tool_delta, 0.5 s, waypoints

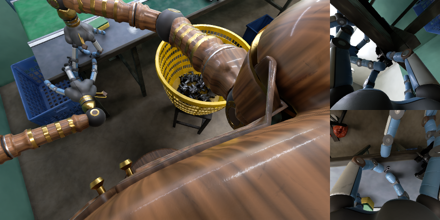R -379 629 598, 0 100 0, -96 0 30, 15, tips 0 -17 163, 146 0 157, 0 17 163, -146 0 158. L -447 616 478, -55 0 83, 0 100 0, 18, tips 0 19 177, 116 0 177, 0 -18 178, -116 0 177. Camera 1379, 0 91 41, 100 0 0

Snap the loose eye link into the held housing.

R499500500500500500485t500510500i500500500m500491500r500500500 L500500500500500500485t500479487i500500500m500535476r500500500
